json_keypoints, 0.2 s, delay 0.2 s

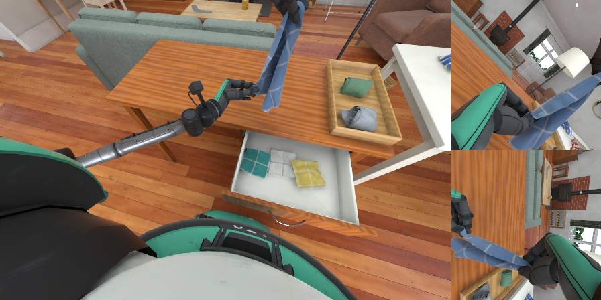R 562 -14 1125, 17 -63 -76, 85 47 -21, 0, tips 15 41 125, 20 52 126, 4 47 126, -12 47 122, -27 49 109. L 527 45 956, 37 -93 -3, -93 -37 0, 0, tips 16 -41 125, 17 -52 126, 4 -51 127, -13 -47 122, -28 -49 109. Base. Head 15 54. Camera 122 19 1277, 46 15 -87, 26 -97 -3
{"right": {"points": [542.3, 62.0, 1216.2, 553.7, -18.6, 1127.5, 570.7, -9.1, 1123.3], "thumb": [14.6, 41.4, 124.5], "index": [19.6, 51.7, 126.0], "middle": [4.2, 47.5, 125.8], "ring": [-12.3, 47.3, 121.6], "little": [-27.3, 48.6, 108.8]}, "left": {"points": [482.7, 156.4, 959.7, 517.7, 41.2, 955.7, 536.3, 48.6, 955.8], "thumb": [15.6, -40.6, 124.7], "index": [17.4, -52.1, 125.9], "middle": [3.8, -51.5, 126.5], "ring": [-12.6, -47.3, 121.7], "little": [-27.9, -49.4, 109.4]}, "base": [0.0, 0.0, 0.000], "head": [0.263, 0.942]}

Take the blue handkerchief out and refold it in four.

{"right": {"points": [540.7, 52.9, 1220.9, 553.2, -21.0, 1126.7, 570.0, -10.8, 1123.0], "thumb": [17.4, 61.7, 116.8], "index": [19.4, 37.0, 120.7], "middle": [4.8, 42.5, 123.2], "little": [-27.2, 48.5, 108.7]}, "left": {"points": [518.6, 168.6, 962.7, 518.2, 48.3, 957.1, 538.2, 50.0, 957.2], "thumb": [17.1, -60.6, 116.7], "index": [19.3, -37.1, 119.9], "middle": [4.4, -44.2, 122.9], "little": [-27.8, -49.3, 109.4]}, "base": [0.0, -0.1, 0.000]}
